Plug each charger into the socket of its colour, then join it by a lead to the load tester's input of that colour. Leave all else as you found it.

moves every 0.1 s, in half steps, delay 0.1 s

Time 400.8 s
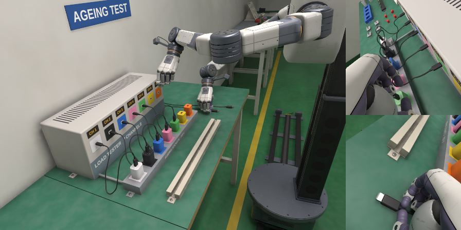C528 R540651531512599495462500408000t518535605i519551606m507544573r490541565l479539559e597581612 L484595498489599505541500591010t518471607i517435608m506456574r490460566l479461559e541544447

Ri504483489m500500497r500500497
Ri504483488m500500497r500500497l500500498
Rt503521487i504482487m500500497l500500498
Ri505481486m500500497r500500497l500500498
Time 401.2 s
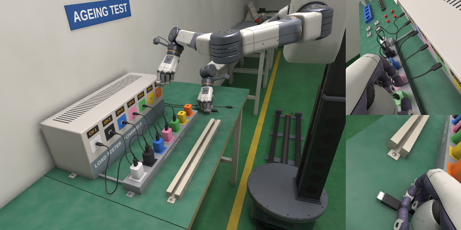C528 R540651531512599495462500408000t518537605i519551606m507544569r490541561l479540556e597581612 L484595498489599505541500591010t518471607i517435608m506456574r490460566l479461559e541544447

hold
R500500500t503522486m500500497r500501497l500501498
R500494500
R501480498i505481485m500500497l500501498 L503508512
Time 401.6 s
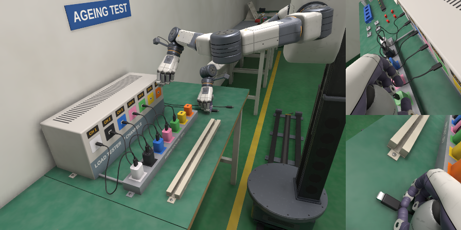C528 R540650531512599495462500408000t518537606i519551607m507544566r490541559l479540554e597581612 L484595498489599505541500591010t518471607i517435608m506456574r490460566l479461559e541544447

R502464497t502519488i504483487m500500497r499501498l500501498 L511520534500502500500
R515456487500506500500t502515492i503486491r499501498 L522534563500504500500
R535460469500512500500t501511494i502490493m500501498l500501498 L529548583500506500500
R554468451500518500500r500501499 L532554596500506500500e491528577
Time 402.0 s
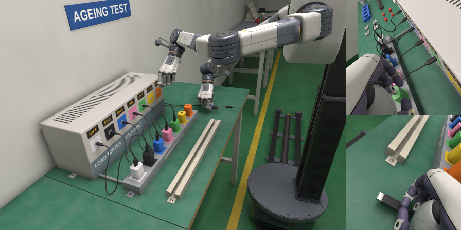C528 R541645530512599495461500408000t518537606i519551608m507544563r490542556l478542551e597579614 L486599503489599505542500591010t518471607i517435608m506456574r490460566l479461559e540546451

R561472441500520500500i502489493 L532556599500506500500e494528582
R562472437500522500500t502514492i503487491m500500501 L534556600500506500500e499530586
R564474438500522500500t502516491i503485490l500500501 L534558600500506500500e505534588
R564474438500522500500t503518489i504484488 L531560593500506500500e510534584
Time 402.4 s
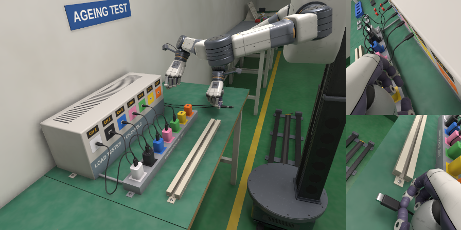C528 R552639519511599494449500414000t518537606i519551608m507545562r490543555l478542550e598579615 L492609523489599505546500589010t518471607i517435608m506456574r490460566l479461559e539552466

R562474440500522500500t503520487i504482486 L527566585e516536581
R561476438498524499500t503522485i505480484 L523578568502504501500e520540569
R561476438500524500500t503523484i505479482 L517588549e522544556
R558476442500520500500t503521486i505481484 L511586529500502500500
